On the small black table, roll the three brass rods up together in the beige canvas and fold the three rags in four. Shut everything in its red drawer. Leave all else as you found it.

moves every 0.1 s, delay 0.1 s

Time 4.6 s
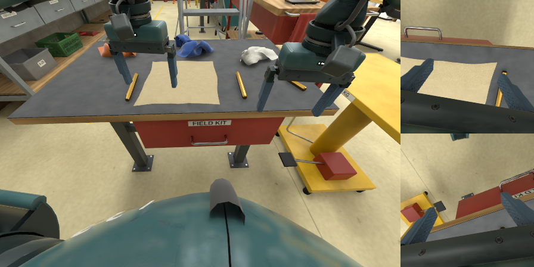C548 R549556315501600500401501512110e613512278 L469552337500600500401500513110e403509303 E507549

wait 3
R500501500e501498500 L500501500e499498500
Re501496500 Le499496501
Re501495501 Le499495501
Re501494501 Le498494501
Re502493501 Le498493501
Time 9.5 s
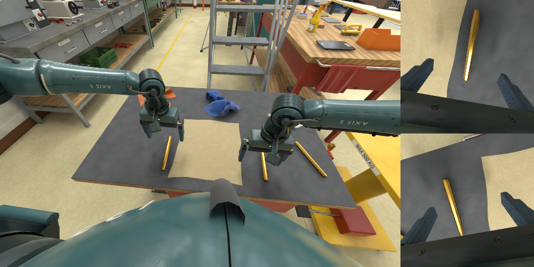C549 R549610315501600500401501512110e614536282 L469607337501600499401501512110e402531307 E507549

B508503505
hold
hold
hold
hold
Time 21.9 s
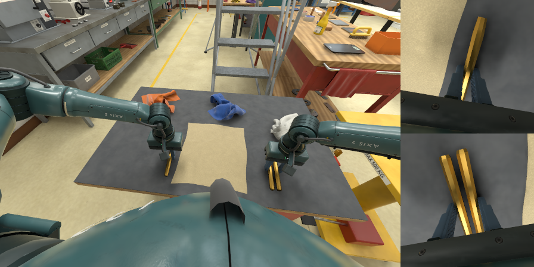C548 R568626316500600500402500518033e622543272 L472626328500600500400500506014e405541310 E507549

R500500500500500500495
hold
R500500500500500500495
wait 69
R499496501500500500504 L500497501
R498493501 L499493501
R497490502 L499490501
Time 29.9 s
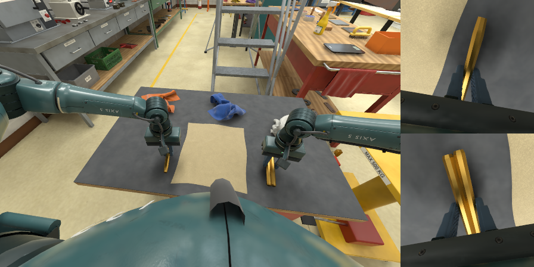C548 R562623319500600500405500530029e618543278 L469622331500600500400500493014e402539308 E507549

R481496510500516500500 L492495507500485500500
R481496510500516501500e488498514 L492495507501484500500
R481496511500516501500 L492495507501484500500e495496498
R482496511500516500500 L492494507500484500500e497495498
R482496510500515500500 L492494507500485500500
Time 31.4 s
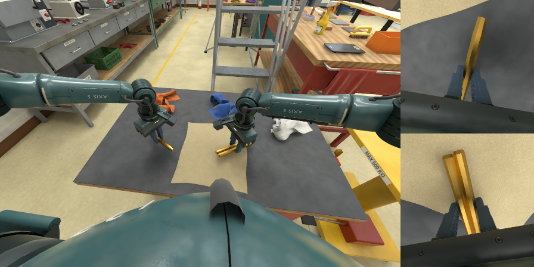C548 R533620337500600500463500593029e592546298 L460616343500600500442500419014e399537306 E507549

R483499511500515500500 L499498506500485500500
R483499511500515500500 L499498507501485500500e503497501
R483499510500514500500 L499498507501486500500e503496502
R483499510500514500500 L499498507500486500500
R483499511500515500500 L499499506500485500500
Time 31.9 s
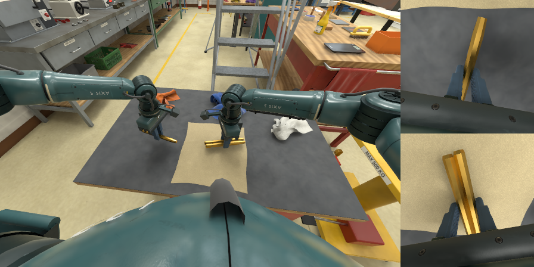C548 R524620342500600500488500599029e584547301 L459615346500600500464500407014e400536307 E507549

R482499511500515500500 L499498506500485499500
R484499510500513500500 L499498506500487500500
R490499506501508500500 L499499504500492500500
hold
R500498499500500501500
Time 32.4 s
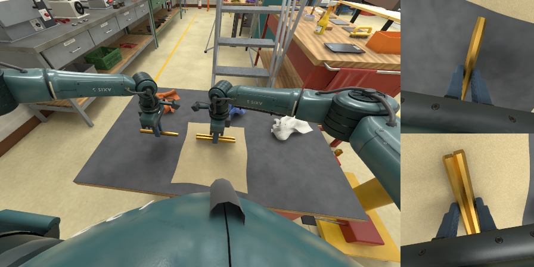C549 R516620348501600500513500599029e574548304 L459615349500600500488500401014e401537307 E507549

L500499499501500500500
R500498500500500500500
L500499500
hold
hold
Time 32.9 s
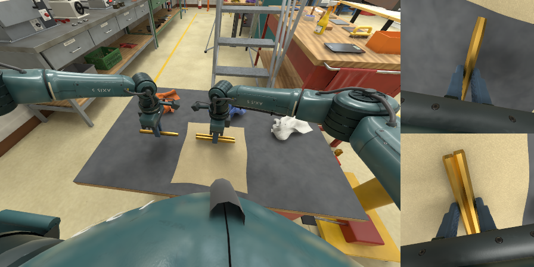C548 R516620348500600500513500599029e574548304 L459615349500600500488500401014e401537307 E507549

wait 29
R500502500
R500505500
R500507500
R500506500
R500505499
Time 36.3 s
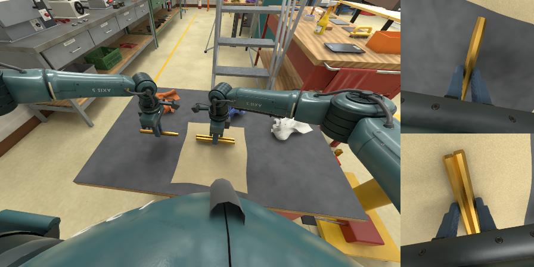C548 R516623348500600500513500599029e574550304 L459615349500600500488500401014e401537307 E507549

R500503500
R500502500
R500501500
hold
R500499500
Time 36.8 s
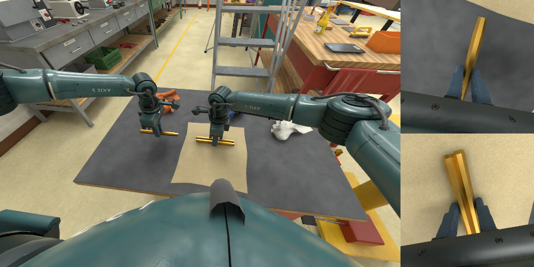C548 R516625348500600500513500599029e573551304 L459615349500600500488500401014e401537307 E507549

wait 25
R500500500
R500500500500500500511
hold
R500501499
hold
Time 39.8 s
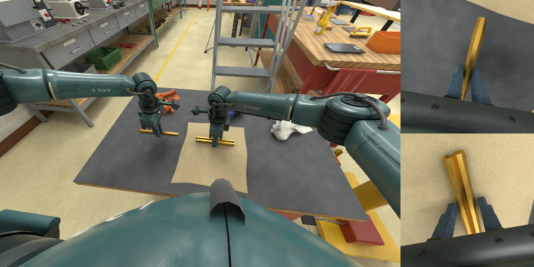C548 R516625348500600500513500599040e573551304 L459615349500600500488500401014e401537307 E507549

hold
R500500500
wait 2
R501493500
R502486500
R503482500
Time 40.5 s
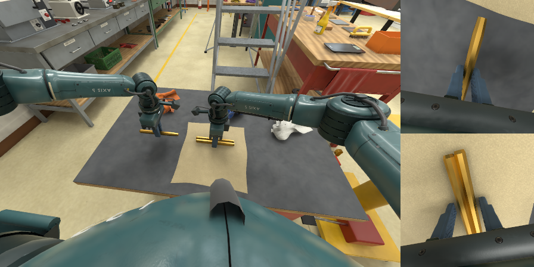C548 R516624348500600500513500599040e574549304 L459615349500600500488500401014e401537307 E507549

R505484499500500501500 L502499500
R517489501500500503500 L514499500
R531494504501500505500 L528499500
R538496505501500506500 L535500500
R537496504501500506500 L535500500
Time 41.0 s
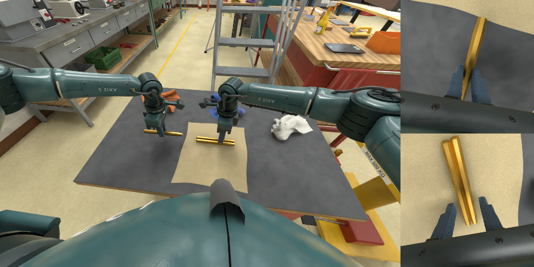C548 R526617349495600501513499599040e587547300 L467615349500600500488500401014e407537311 E507549

R536496504500500505500 L534500500
R537496504500500505500 L534500500
R537496504501500506500 L534500499
R536496504501500506500 L534500499e530499510
R537496505501500506500 L534499500
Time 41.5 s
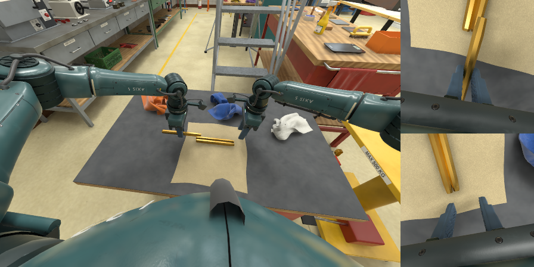C548 R546615351484599502512500599040e602547292 L485615349500600500488500401014e422538317 E507549

R537496505501500505500 L534499500
R537497504501500505500 L534500500
R534496504501500505500 L534500500
R522498502500500503500 L534500500
R507499501 L532500499
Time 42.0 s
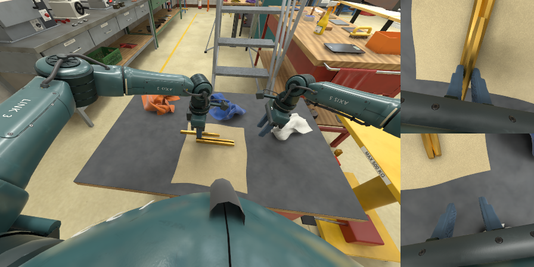C548 R563614353475597504512499599040e610548285 L502616349500600500488500401014e436540320 E507549

R500500500500500500500 L524502499
L516504499
L512505499
L510504499
L506503499
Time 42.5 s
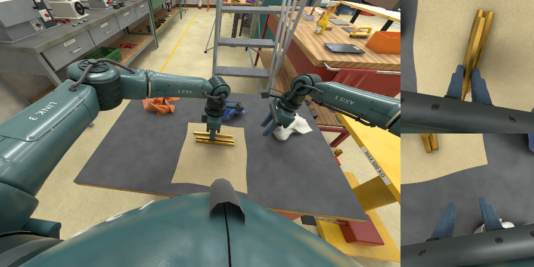C548 R565614353474597504512500599040e611548284 L514618348500600500488500401014e447543320 E507549

hold
hold
hold
L500501499
L500504497
L500506496
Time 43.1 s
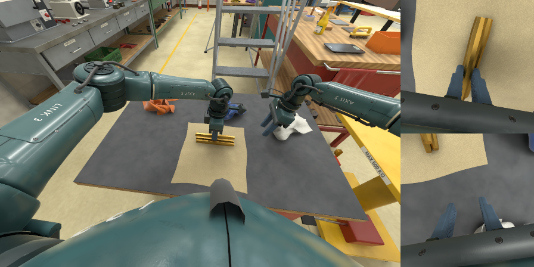C548 R565614353475597503512500599040e611548284 L516619348500600500488500401014e449544320 E507549

L500505496
L500504498
L500503500
L500502500
L500501499
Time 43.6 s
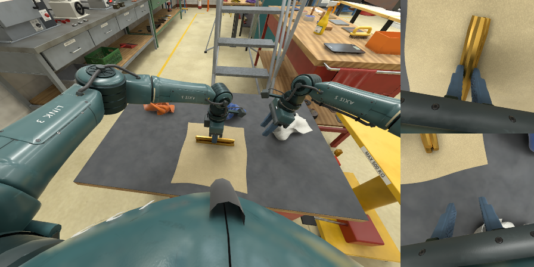C548 R565614353475597503512500599040e611548284 L516622347500600500488500401014e449545320 E507549

hold
L500500500
hold
hold
hold
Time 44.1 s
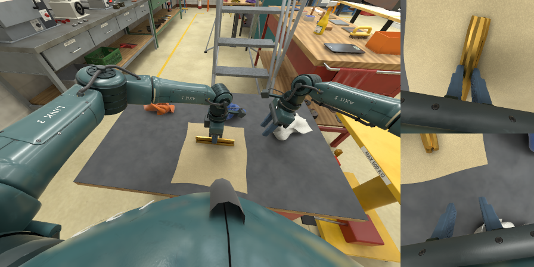C548 R565614353475597504512500599040e611548284 L516622346500600500488500401014e449545320 E507549

L500500500500500500522
hold
hold
hold
hold
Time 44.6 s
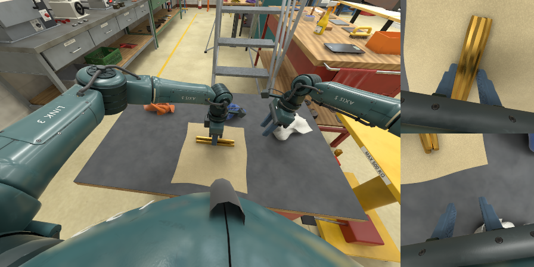C548 R565614353475597504512500599040e611548284 L516622346500600500488500401036e449545320 E507549

hold
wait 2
R500500500500500500496 L498494500
L497488500
L497485501
L496487502
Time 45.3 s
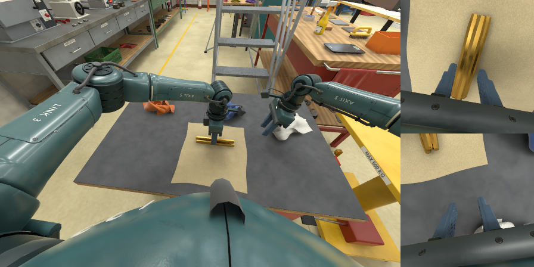C548 R565614353475597504512500599036e611548284 L515618347500600500488500401036e447543320 E507549

L489493509500500499500
R499500501 L483498516500500497500
R491502506500500499500 L480501520499500496500
R483504510499500498500 L480501521499500496500
R480504512499500497500 L480501521499500496500
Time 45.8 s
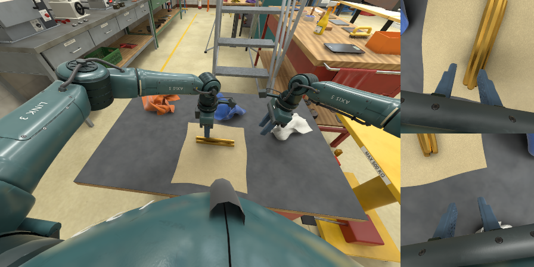C548 R562615355476597503512500599036e608549287 L506617355505600499488500401036e440543320 E507549

R480504512500500497500 L480501520500500496500
R480504512500500497500 L480502519500500497500
R480504512500500497500 L480501520500500497500
R480504512500500497500 L480501520499500497500
R481504511500500497500 L482502519499500497500
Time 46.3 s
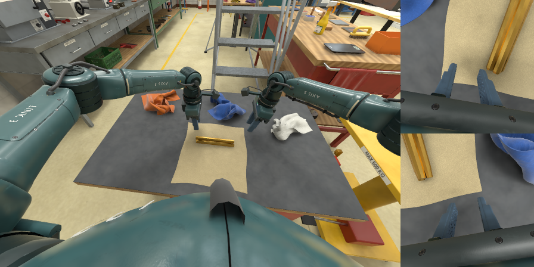C548 R552616361481598502512500599036e598549294 L497617365511599499488500401036e434544320 E507549

R486506508500500498500 L489504513500500498500
R491507504500500498500 L496506506
R494508502 L500507503
R494508502500500499500 L501508503
R493508502500500498500 L501508502
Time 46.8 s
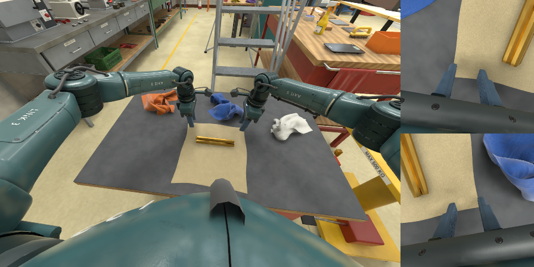C548 R546620365484599502512500599036e589551299 L493620370514599498488500401036e433547319 E507549

R494507502 L501507502
R496504501 L500504501
hold
hold
R500502500 L500503500
R500505499 L500505500
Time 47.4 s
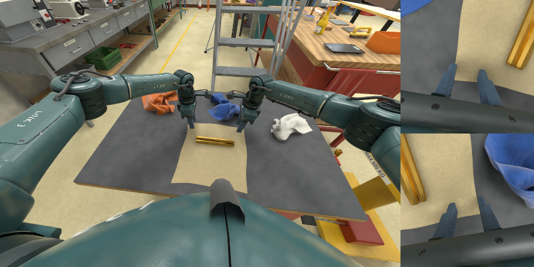C548 R544622365486599502512500599036e586552300 L493622370514599498488500401036e435549319 E507549

R500507498 L500506500
R500506498 L500505499
R500504498 L500505499
R500503499 L500504500
R500504500 L500504500
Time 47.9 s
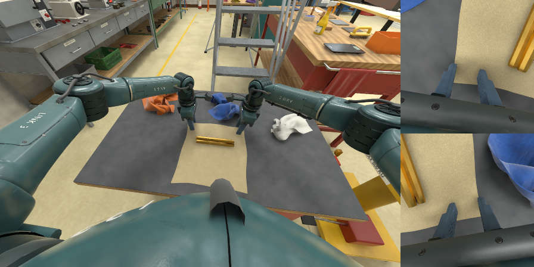C548 R543625364486599502512500599036e586553299 L493625370514599498488500401036e435550319 E507549

R500504500 L500503500500500500497
L500504500500500500496
hold
L500504500500500500503
hold
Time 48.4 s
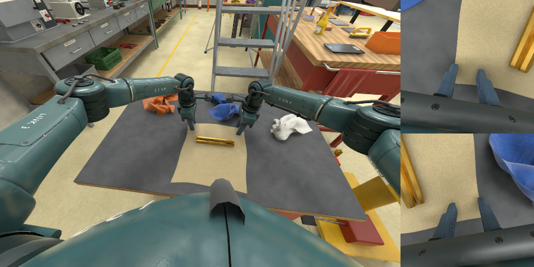C548 R543626365486599502512499599036e586554300 L493626370514599498488500401033e436550319 E507549

hold
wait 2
R500502499499500500492 L500503499500500500493
R500502498 L500503497
R499502497e502496500 L499503497500500500492
R500502496500500500492 L499503497500500500492
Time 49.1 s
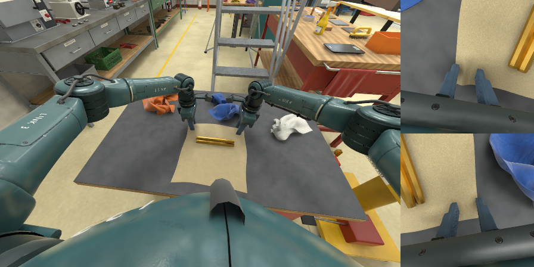C548 R543626364486599502512500599028e587553300 L493626370514599498488500401025e435550319 E507549

R500502496 L499503497500500500493
R500502497500500500492 L499503496500500500492
R499502497 L499503496
R500502496499500500495 L499503497500500500495
R500502496 L499503497
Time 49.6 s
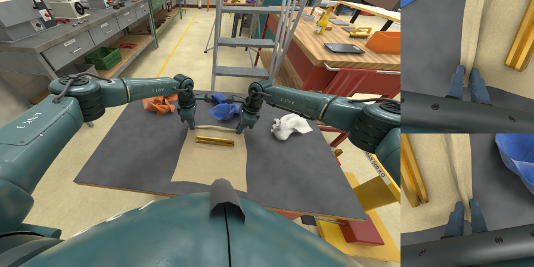C548 R543626362486599503512499599013e588552299 L493625368514599499488500401012e433550319 E507549

R500502497499500500497 L499503497500500500497
R500502497 L499503496
R500502497 L499503496
hold
R501502499500500500497 L499503499499500500497
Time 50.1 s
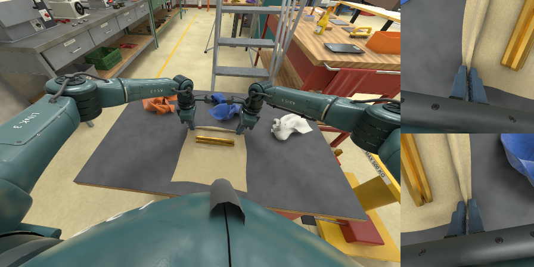C548 R543626361486599502512500599006e589552299 L492625367514599499488501401006e431549319 E507549

hold
R501502499
hold
R501502500500500499497 L499503500500500501497
hold
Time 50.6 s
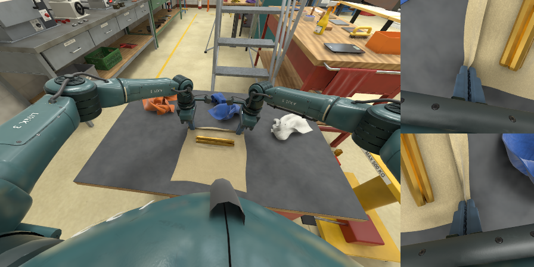C548 R543626361486599502512500599002e590552298 L493625367514599498488500401002e431550319 E507549

hold
R501498499501500500500 L499499499502500500500
R501494498503500499500 L499496498504500500500
R501491499505501499500 L499493497504500500500e489490498
R500490498505500499500 L498491497505500500500e491489500
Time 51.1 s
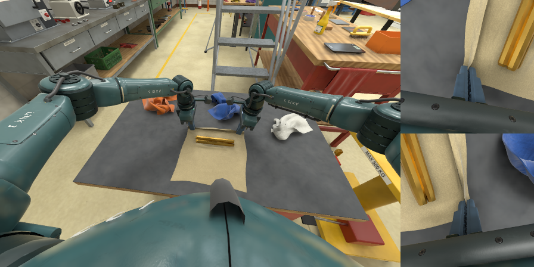C548 R543624360487599507512495599002e592550297 L492624365514599503488505401002e429548318 E507549

R500490497505500499500 L499490497506500499500
R500489495506500499500 L498490495506500499500
R500489494507500499500 L499489494506500499500
R500489493507500499500 L499490493507500500500
R499491491507500499500 L499491492507500500500
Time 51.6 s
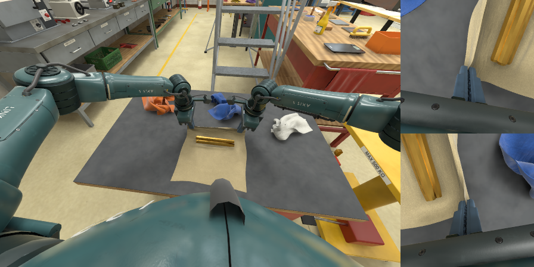C548 R542618357488598518512483598002e599546294 L492618363516598515488517402002e422542317 E507549

R499492490506500499500 L499492490507500499500
R499493490506500499500 L498492489507500499500
R499493489507500499500 L498493489507500499500
R499495488507500499500 L498496489506500499500
R499498488507500499500 L499497488506500499500
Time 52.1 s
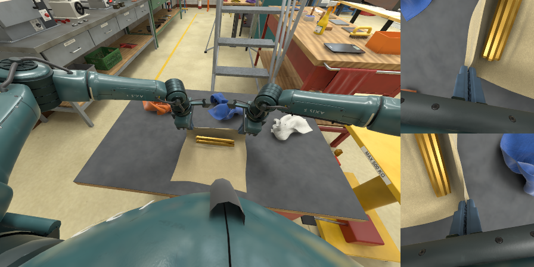C548 R542614352490595530512472595002e604544291 L491614357517595526488528405002e416540315 E507549

R499499488506500499500 L499498488507500500500
R499499487506501499500 L498499488507500500500
R499502488507501499500 L498502488507500499500
R500504488507500499500 L498504488507500499500
R500505489506500499500 L498505489507500500500
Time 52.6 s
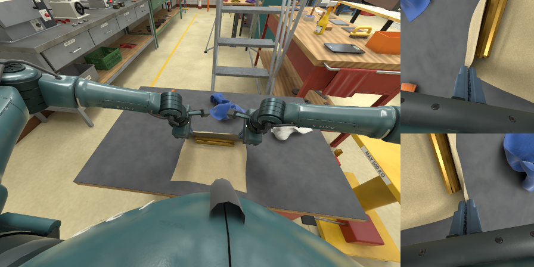C548 R541614345491590543512458590002e609545287 L490614350519590539489542410002e411540313 E507549

R499505489506500499500 L498505489506500500500
R499506491506500499500 L498506491506500500500e496505498
R499507493506500499500 L499507493506500499500e499505499
R500508494506500499500 L499508494506500499500
R500508493506500499500 L499508494505500500500
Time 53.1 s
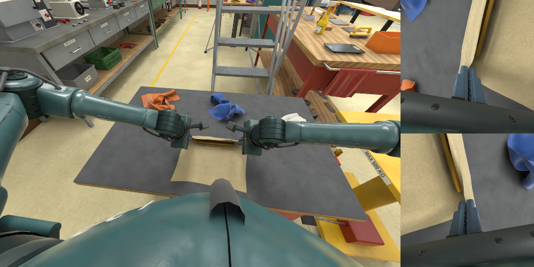C548 R540617340492585552511449585002e611548285 L490617346520585548490551415002e409542312 E507549

R500506495505500499500 L499506495505500500500
R500505497504500499500 L499505497504500500500
R500506498503500499500 L499506498503500500500
R500505498503500499500 L499505498503500499500
R500503498 L500503498
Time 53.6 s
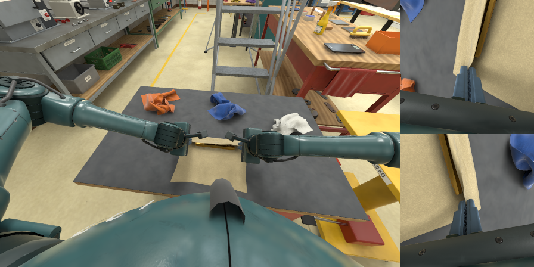C548 R540621338493580559510442581002e611552283 L490621344521581555490558419002e409547311 E507549

R500501499501500500500 L500501499501500500500
R501500500
hold
hold
R500500497 L499500498
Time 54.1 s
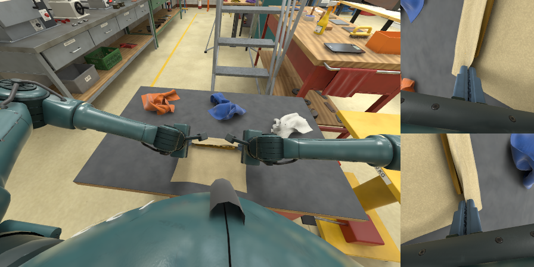C548 R540621338493580560510441580002e611553283 L490621343521580556490559420002e409548311 E507549

R500500494 L498500495
R500500493 L498500493
R501500493 L498500493
R501501494 L498501494501500501500
R500502495501501499500 L498502495
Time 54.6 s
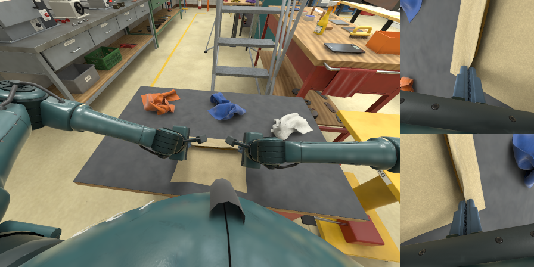C548 R540621335493580560510441580002e612553282 L489621341521580556490559420002e408548311 E507549

R500503495 L499503496502500500500
R500504495502500500500 L498504496
R501504496 L498504496
R501503496501500499500 L499503496501500500500
R500502498501500499500 L499502498
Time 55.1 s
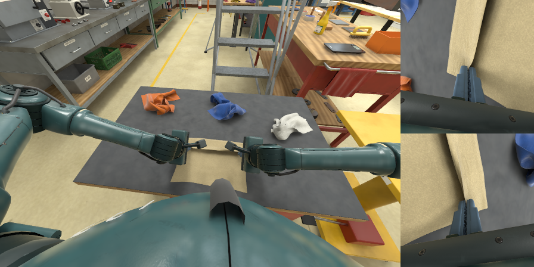C548 R540622333493578562510439579002e612555281 L489622338522579558490561421002e407550310 E507549

R500501499 L498502499501499501500
hold
hold
L499500500500500500500
hold
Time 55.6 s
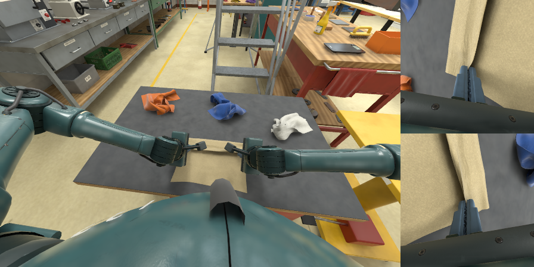C548 R539623332493578562509438578002e612556281 L489623338522578559490562422002e407551310 E507549

hold
R501499502500501500510
R502497504500501500522e499493503
R501496505e499493503
R500496504e499496502
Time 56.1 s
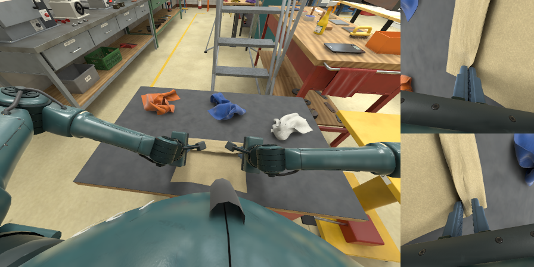C548 R540622334494578562510438578024e612554282 L488623338521578559490562422002e407551310 E507549

Re500500500
hold
R500496497
R501492495500500500504
R501490493
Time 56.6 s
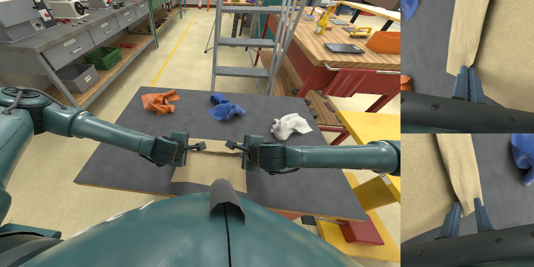C548 R540620333494578562510438578028e613553281 L488623338521578559490562422002e407551310 E507549

R500490493
R501490493
R501490494499500500540
R498491500494499501540
R495493506487499503540
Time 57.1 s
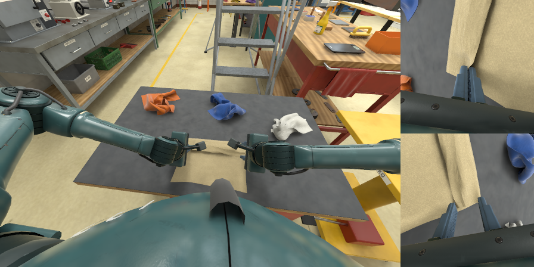C548 R540615330493579561510440579041e614552280 L488623338521578559490562422002e407551310 E507549

R494493508484499504534
R493492508484499505500
R494492508484499505500e493485509
R494493508484499504500
R494493508485499504500
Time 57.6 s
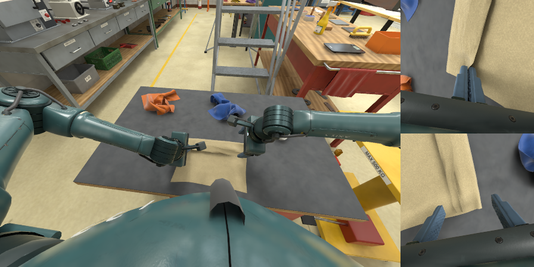C548 R537611334486592536512466593080e612544284 L488623338521578559490562422002e407551310 E507549

R494493508486499504500
R496495504491499503500
R498498501
R500500499499500500500
hold
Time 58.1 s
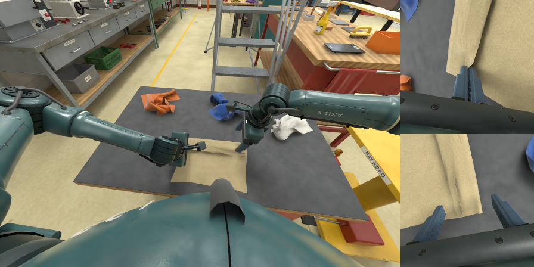C548 R535608337482596519512482598080e608541288 L488623338521578559490562422002e407551310 E507549

hold
L500499502500500500510
L501497504500500500522
L501496505
L501496504
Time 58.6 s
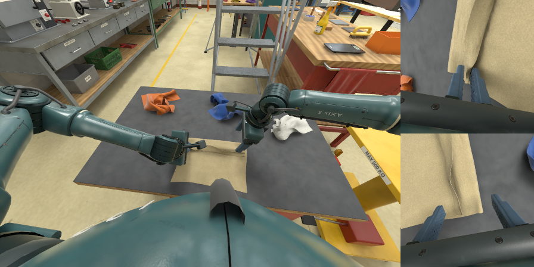C548 R535608337482596519512483598080e608542288 L489622339521578559490562422022e407550310 E507549

hold
L500499501
L499496498
L498492495500500500504
L497490493
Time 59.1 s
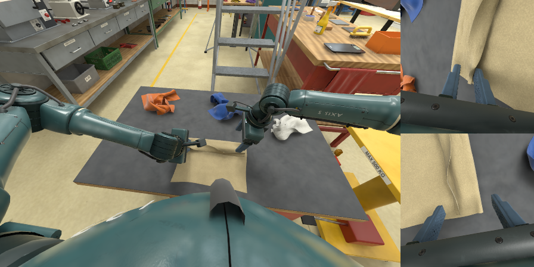C548 R535608337482596519512483598080e608542288 L488620339522578559490562422026e407549310 E507549

L497490493500500500504
L498490493
L497491494499500500540e496492499
L492494499495501498540e487488494
R499501501500500500492 L488497503491502495540e477488487
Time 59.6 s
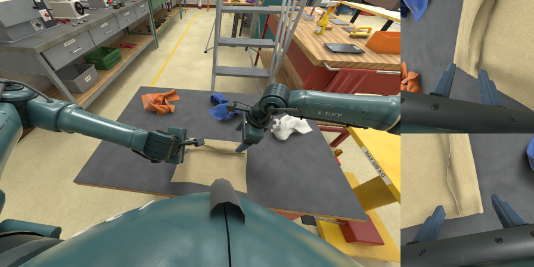C548 R535608337482596519512483598080e608542288 L487615336522579558490561421044e405547309 E507549

R494502502499500499500 L486499505488502493500e475488484
R489504503497500497500 L486499505488503493500e477487484
R487505504496501496493 L486499505488503493500e480487485
R487505505496501496500 L486499504488503493500
R488505505496500497500 L486499504488503493500
